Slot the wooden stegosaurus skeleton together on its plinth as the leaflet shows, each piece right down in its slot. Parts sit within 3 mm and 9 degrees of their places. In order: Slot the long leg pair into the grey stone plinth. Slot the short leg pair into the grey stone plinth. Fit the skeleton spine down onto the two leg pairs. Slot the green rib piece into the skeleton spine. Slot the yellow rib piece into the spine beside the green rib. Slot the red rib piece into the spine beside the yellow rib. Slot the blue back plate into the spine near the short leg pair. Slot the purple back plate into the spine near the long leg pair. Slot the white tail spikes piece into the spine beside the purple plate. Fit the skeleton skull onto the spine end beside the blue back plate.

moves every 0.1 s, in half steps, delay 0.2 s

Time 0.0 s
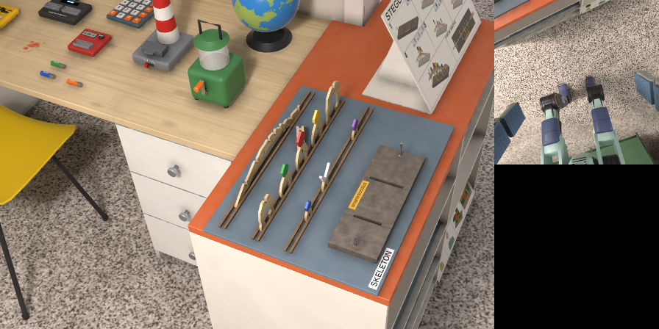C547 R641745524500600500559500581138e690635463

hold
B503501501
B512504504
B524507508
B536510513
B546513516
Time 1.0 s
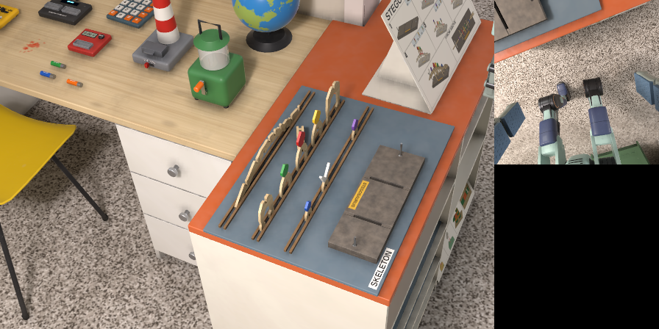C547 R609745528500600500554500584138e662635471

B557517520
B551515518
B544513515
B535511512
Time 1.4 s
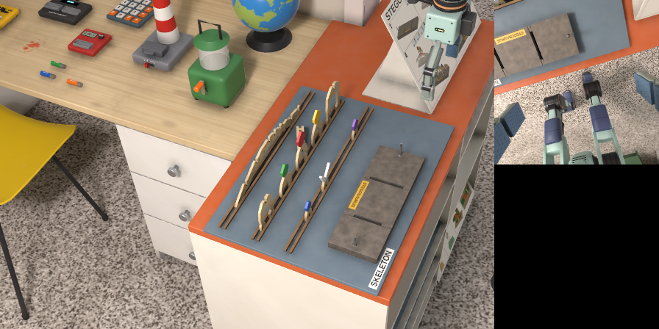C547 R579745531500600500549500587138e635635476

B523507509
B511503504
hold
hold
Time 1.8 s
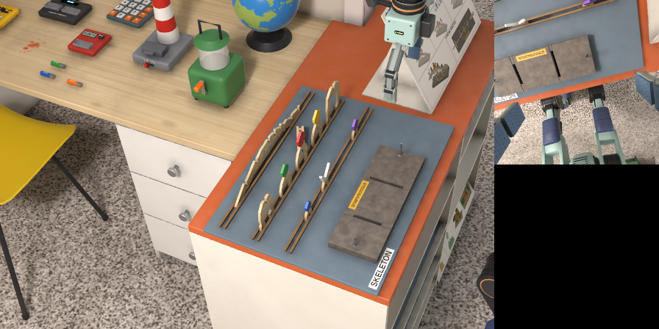C547 R565745531500600500546500589138e623635478

hold
hold
R498500501500500500460
R496504506500506500460
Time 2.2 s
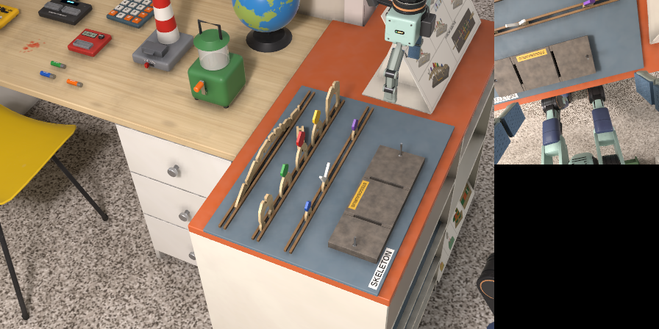C547 R566745531500600500546500589138e623635478

R491510513500514500460
R485516525500522500460
R479522535500528500460
R476526538500532500460
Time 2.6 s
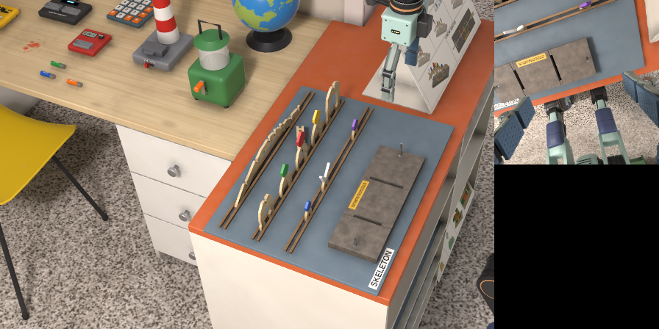C547 R564747534500600500555500584102e620636481

R476526538500534500460
R474524539501536502460
R474524539503536501468
R476524538503534501500
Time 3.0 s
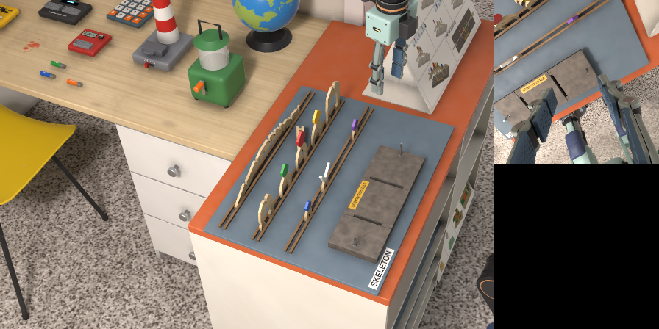C547 R558753542500600499575500567044e612640488

R476526538501534502500
R476526538500536500500
R476526538500536500500
R475524536501534502500
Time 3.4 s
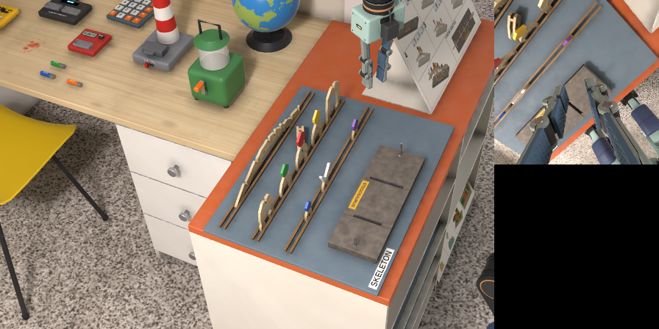C547 R553758551500600499590500544026e603646494

R476524538503534501500
R476526538503534501500
R474526539501534502500
R476524538501534502500
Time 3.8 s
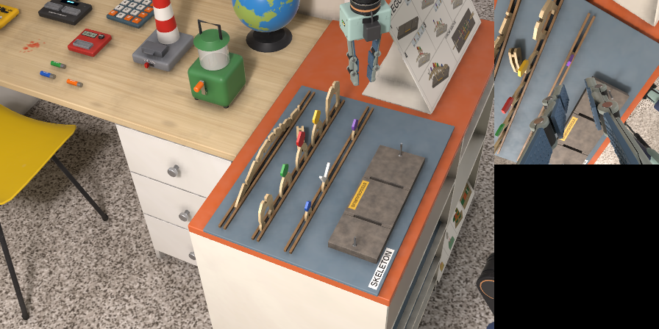C547 R547764559500600500598500518026e596653500

R476524538501536502500
R476526538500534500500
R476526538502534499500
R474526539503536501500
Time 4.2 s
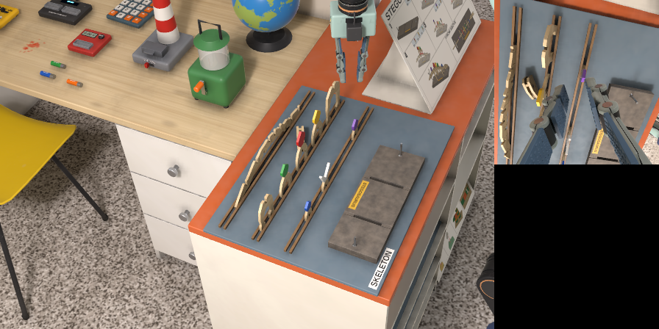C547 R541770569500600499599500488026e589661505

R474524539501534502500
R478524537501532502500
R479524535501532502500
R482518527503524501500
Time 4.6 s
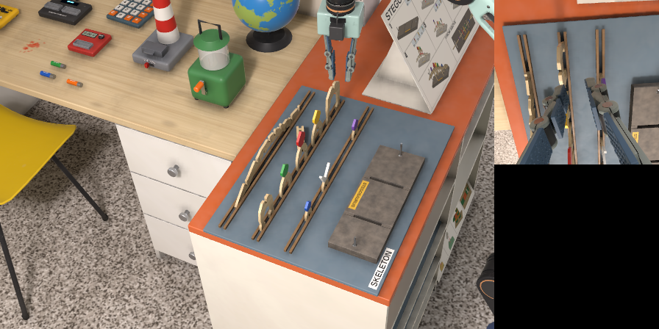C547 R536775576500600499594500465026e583671511

R489512519503516501500
hold
R499500503500502500500
hold
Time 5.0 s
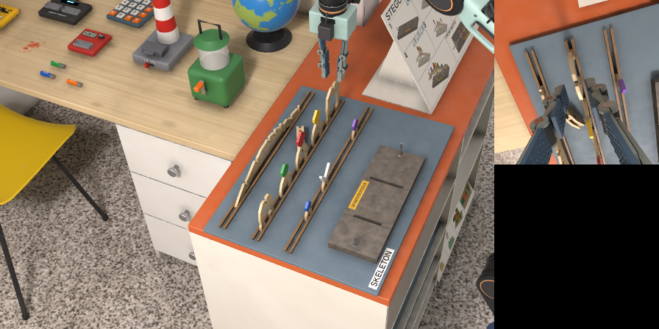C547 R534778581500600500588500453026e581676513

hold
R500514500
R500528500
R499542498
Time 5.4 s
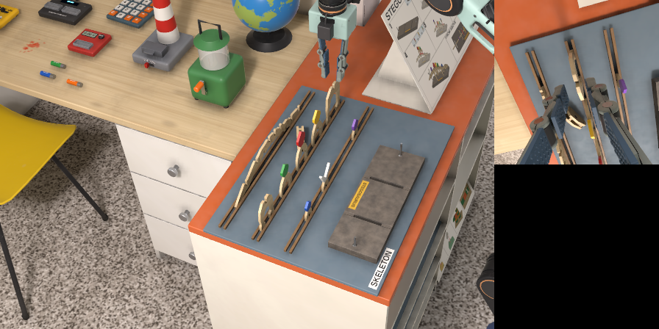C547 R533779581500600500588500453026e580677514

R499548498
R498542501
R500532500
R500516500
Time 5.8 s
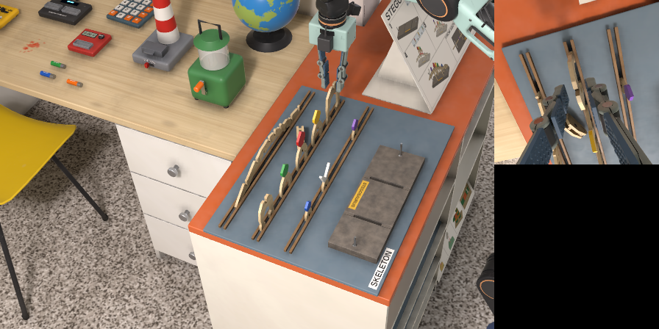C547 R533788580500600500588500453026e579681515

hold
R500500500
R500500500498500501474
hold
R500500500500500500500
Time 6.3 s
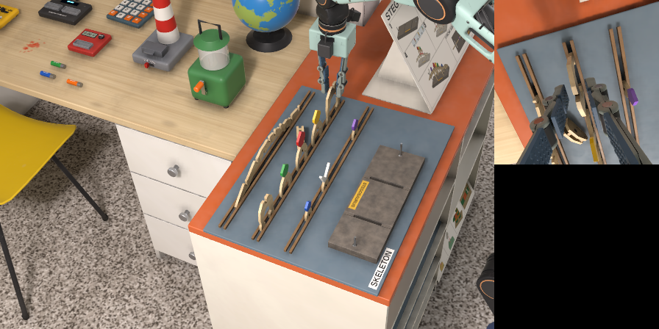C547 R533790580500600500588500453026e578682516

R500500500
hold
hold
hold
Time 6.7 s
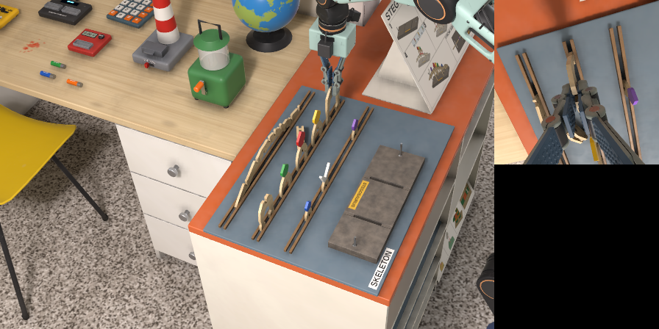C547 R533790580500600500588500453005e578682516

hold
R501482497500498500500
R504464494500494500500
R509454478500484500500
R514456460500474500500
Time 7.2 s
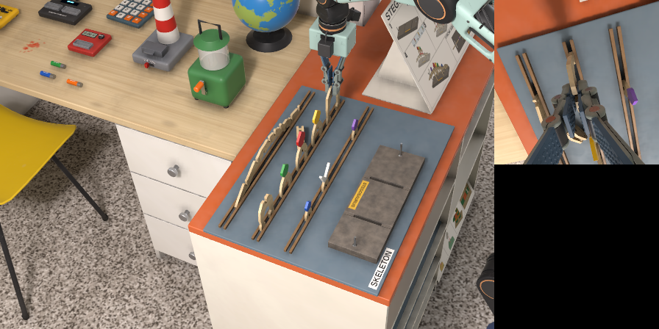C547 R533788580500600500589500454005e579680515

R517462452500468500500
R518468449499464498500
R519472448499464498500
R519470448499464498500
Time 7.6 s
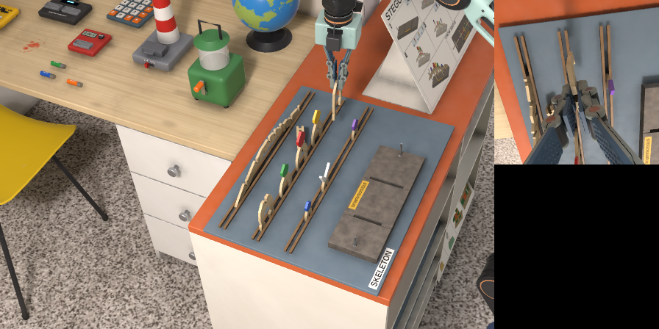C547 R537779572499600500596501473005e584667508

R519470448499464498500
R519472448497464499500
R520482450497464499500
R519490448499464498500
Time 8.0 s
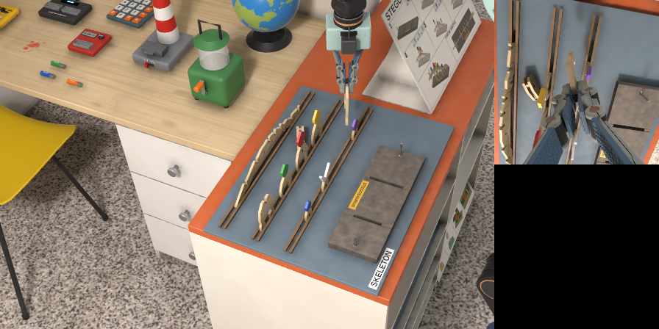C547 R541772560499600501600501501005e591657501

R519502448500464500500
R519510448500464500500
R520512450499464498500
R519512447497464499500
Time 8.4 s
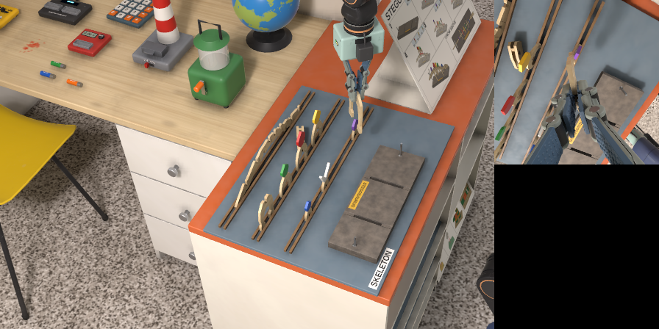C547 R546771549499600500596501529005e596651496

R519514447497464499500
R520514450500466500500
R520514450500466500500
R519514448500464500500
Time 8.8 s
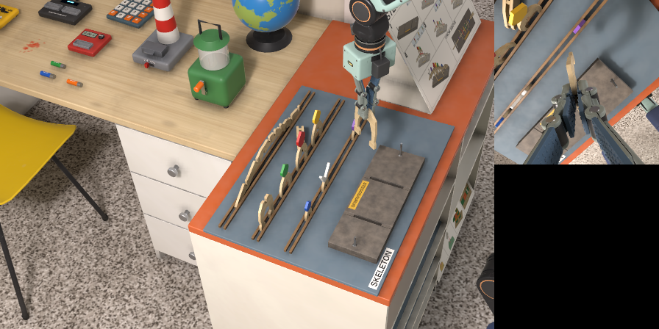C547 R550774537500600500584500554005e600647492

R519516448500464500500
R519516448499464498500
R520514450499464498500
R518514451498468501500
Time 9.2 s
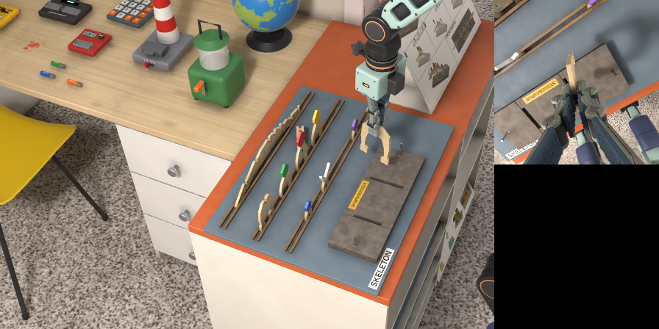C547 R555778526499600500566500575005e604644489

R513518463498476501500
R507520479499484498500
R504516489499492498500
hold
